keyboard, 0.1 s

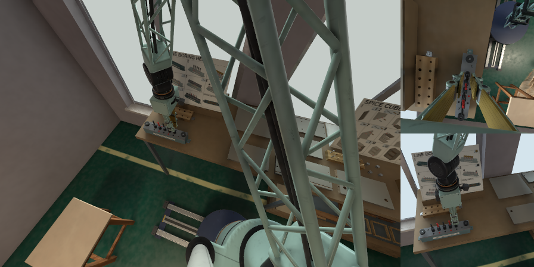R -155 657 478, 0 100 0, -32 0 -95, 22. Base. Camera 781, 0 84 55, 100 0 0

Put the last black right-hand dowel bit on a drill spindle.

> r16
